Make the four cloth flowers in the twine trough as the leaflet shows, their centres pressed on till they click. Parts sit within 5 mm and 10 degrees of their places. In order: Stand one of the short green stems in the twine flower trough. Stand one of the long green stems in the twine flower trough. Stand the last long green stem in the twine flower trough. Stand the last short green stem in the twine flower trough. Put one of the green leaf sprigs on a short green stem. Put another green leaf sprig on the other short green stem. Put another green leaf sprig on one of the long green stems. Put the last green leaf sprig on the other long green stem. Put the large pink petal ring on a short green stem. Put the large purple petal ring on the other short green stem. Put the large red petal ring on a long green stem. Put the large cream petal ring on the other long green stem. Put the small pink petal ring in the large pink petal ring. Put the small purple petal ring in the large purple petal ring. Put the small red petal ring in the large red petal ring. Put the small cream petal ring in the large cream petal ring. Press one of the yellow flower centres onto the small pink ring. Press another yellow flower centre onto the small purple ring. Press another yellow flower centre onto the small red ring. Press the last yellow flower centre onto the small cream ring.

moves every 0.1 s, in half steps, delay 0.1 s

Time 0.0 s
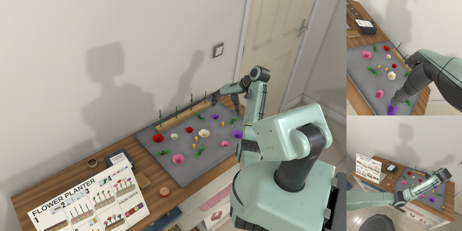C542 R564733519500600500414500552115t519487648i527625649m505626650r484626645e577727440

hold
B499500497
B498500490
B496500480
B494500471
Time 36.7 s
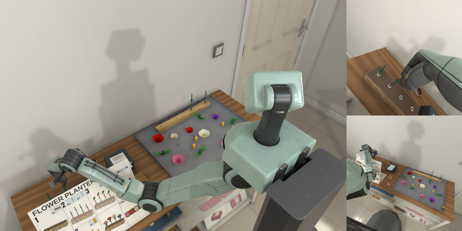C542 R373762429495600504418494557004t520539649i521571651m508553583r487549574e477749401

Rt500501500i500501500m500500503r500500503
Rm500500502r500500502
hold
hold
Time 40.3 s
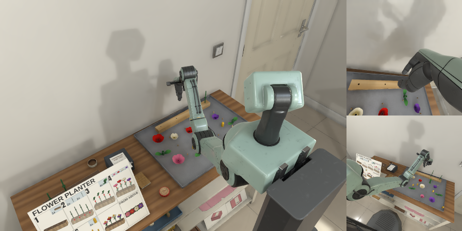C542 R507751569499600499482501598010t520536649i520577650m508552590r487548579e533742469

R586498568502508500500
R573494552502506498500
R551494535
R529496521504502500500
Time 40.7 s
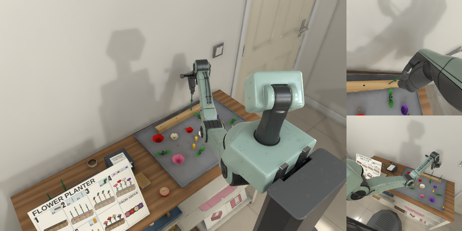C542 R526751583500600499487501599010t520536649i520577650m508552590r487548579e544731478

R512498508
hold
hold
hold
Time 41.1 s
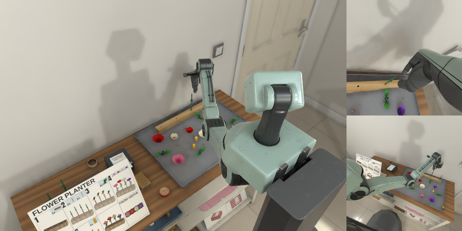C542 R528751584499600500488500599010t520536649i520577650m508552590r487548579e545731478

hold
R498500500
hold
R498500500
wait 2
R498508504
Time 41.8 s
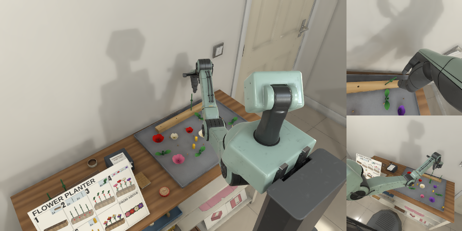C542 R527751584499600500488500599010t520536649i520577650m508552590r487548579e544731478

R494520506
R490534510498500498500
R488546514
R492548510
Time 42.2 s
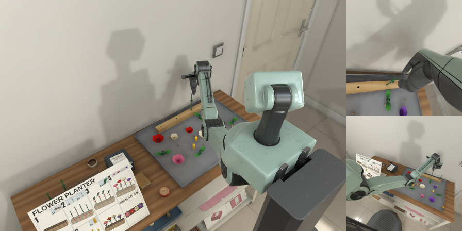C542 R526756586500600499488501599010t520536649i520577650m508552590r487548579e544731478

R498544504
R500534500
R500522500
R500510500
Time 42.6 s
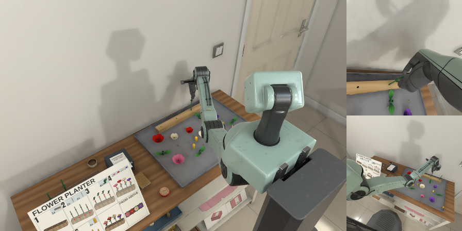C542 R525765587500600499488501599010t520536649i520577650m508552590r487548579e543733477

hold
hold
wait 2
Rt500503500i500498500
Rt500506500i501495500
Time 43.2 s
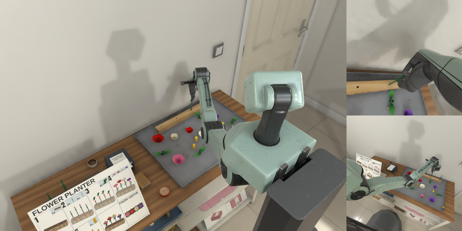C542 R525766587500600499488501599010t520536649i521577650m508552590r487548579e543733476

hold
Rt500505500i501495500
Rt500505500i500495500
Rt500505500i500495500
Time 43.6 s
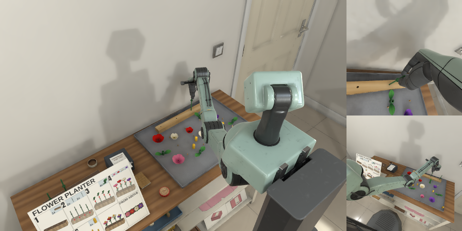C542 R525766587500600499488501599000t520543649i522571650m508552590r487548579e543733476

Rt500505500i501495500
Rt500505500i501495500
Rt500503499i500497499m500500499
Rt500504498i500496498m500500497r500500498
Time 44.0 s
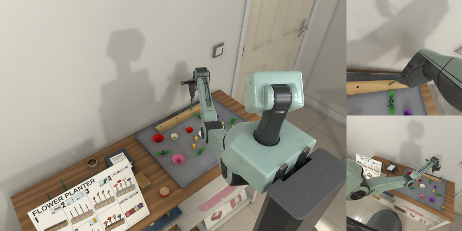C542 R525766587500600500488500599000t520546650i522568651m508552590r487548579e543733476

Rm500499496r500500496
Rm500500496
Rm500500496r500500497
hold
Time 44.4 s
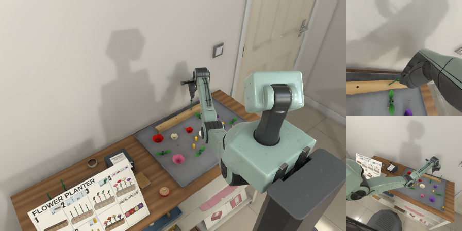C542 R525766587500600499488501599000t520546649i522567650m508552585r487548575e543733476

Rm500500498r500501498
hold
R498494498
R498488498
R500476498
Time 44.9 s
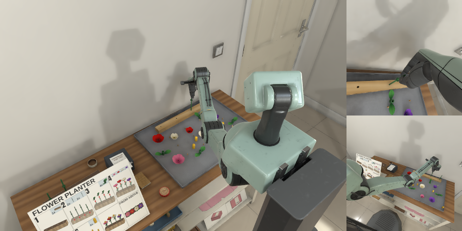C542 R525765587500600499488501599000t520546649i522567650m508552583r487549573e543733476

R500464498
R500456500
R500458500
R500468500
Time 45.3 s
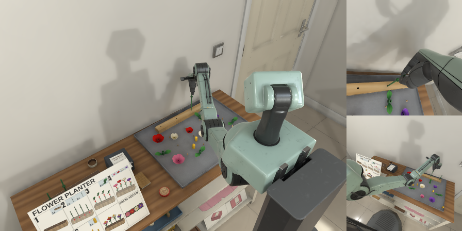C542 R525757587500600500488500599000t520546649i522567650m508552583r487549573e543731477

R500478500
hold
hold
R500500500
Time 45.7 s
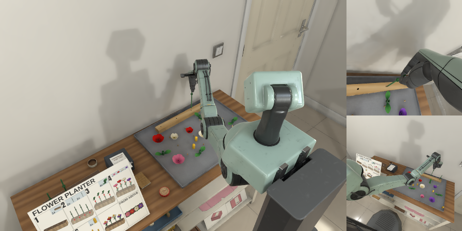C542 R525753587500600500488500599000t520546649i522567650m508552583r487549573e543729479

hold
hold
R494498494
R488494486
R477490473500498500500
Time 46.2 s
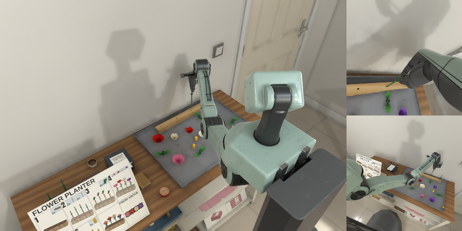C542 R524753586500600499488501599000t520546649i522567650m508552583r487549573e542730478

R465484463
R451476449500496500500
R442470436500494500500
R428464428500494500500
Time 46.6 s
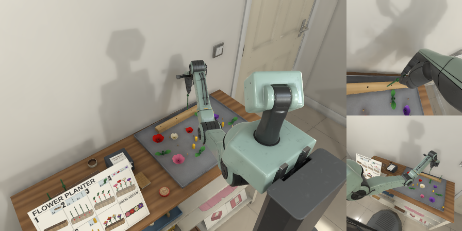C542 R516749576500600500486500599000t520546649i522567650m508552583r487549573e537736473

R418460422498492500500
R410458420498490500500
R406456423498490500500
R404462425498488500500
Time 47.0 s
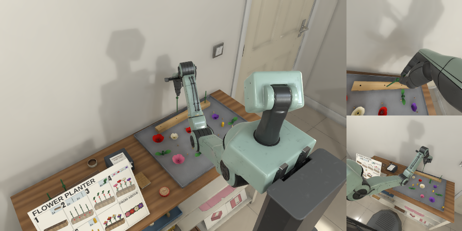C542 R500741562500600501481499598000t520546649i522567650m508552583r487549573e530740469

R400468425498486500500
R398476425498486500500
R396484427498486500500
R396492425498486500500
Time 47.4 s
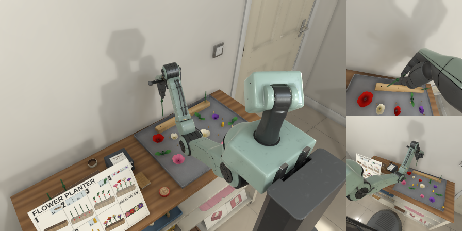C542 R479734545500600501471499596000t520546649i522567650m508552583r487549573e518740464

R396498423500486500500
R400502421500486500500t501503499
R402506419500484502500
R406510415500484502500
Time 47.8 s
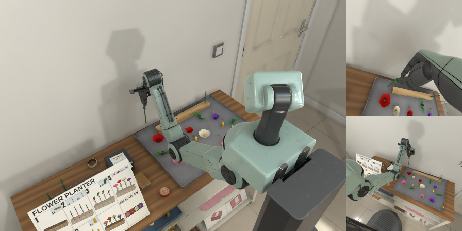C542 R454734526500600502460498592000t520546649i522567650m508552583r487549573e503742454

R410512412500486500500
R414512408500486500500
R419512404500486502500
R427514398500486502500
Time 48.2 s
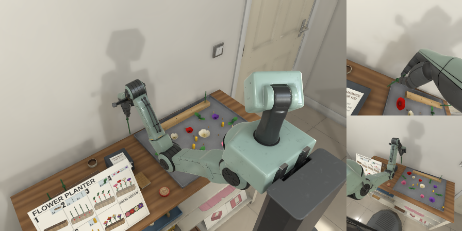C542 R436736509499600502451498587000t520546649i522567650m508552583r487549573e496744445

R433516394500486500500
R435514392500486500500
R437514392500486500500
R437516392498488500500
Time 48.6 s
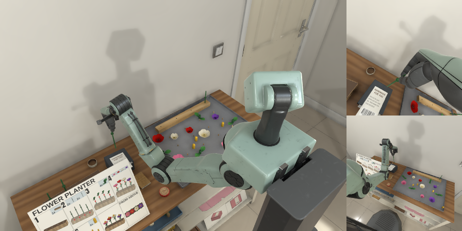C542 R421739486499600503442497582000t520546649i522567650m508552583r487549573e489748432

R435514392498490500500
R433514396500490500500
R431516402500490502500
R430514414500492502500
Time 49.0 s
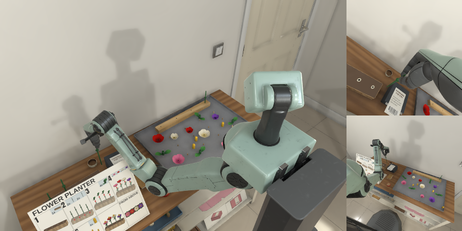C542 R406742463499600503436497577000t520546649i522567650m508552583r487549573e483750418

R434512428500494500500
R445510447
R457508461500498502500
R469504475
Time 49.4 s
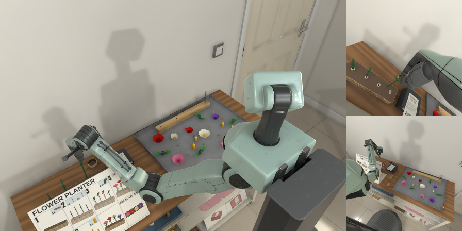C542 R392745446499600503433497574000t520546649i522567650m508552583r487549573e477747409

R480502485500498502500
hold
hold
hold
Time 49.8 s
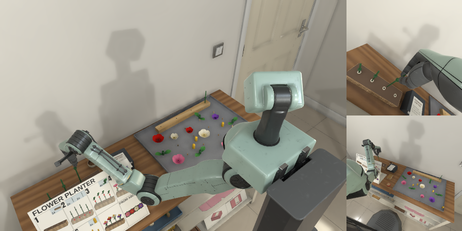C542 R387746442498600503432496573000t520546649i522567650m508552583r487549573e476746407

hold
hold
R502500500
hold
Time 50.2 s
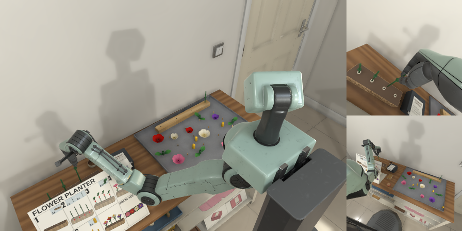C542 R387746443498600503432496573000t520546649i522567650m508552583r487549573e476746407

hold
hold
R500504496
R500510492
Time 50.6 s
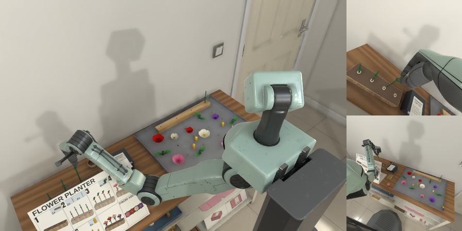C542 R388746443498600503432496573000t520546649i522567650m508552583r487549573e476746407

R500516490
R500518492
R500516496
R500514500
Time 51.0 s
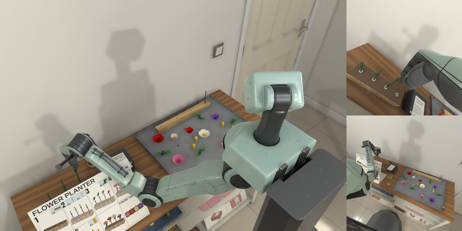C542 R387750441498600503432496573000t520546649i522567650m508552583r487549573e478748405

R500512502
R500510504
R500510502
R500510500
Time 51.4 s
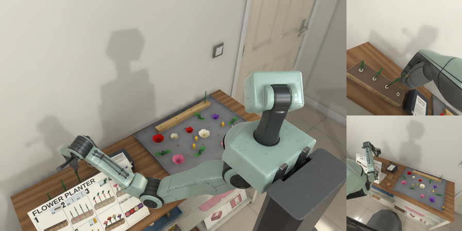C542 R387752441498600503432496573000t520546649i522567650m508552583r487549573e479749405

hold
hold
hold
R500506500
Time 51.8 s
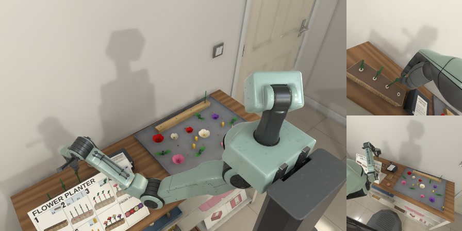C542 R387753441498600503432496573000t520546649i522567650m508552583r487549573e479750405

R502514500
R502522500
R502526500498500502500
R500524500
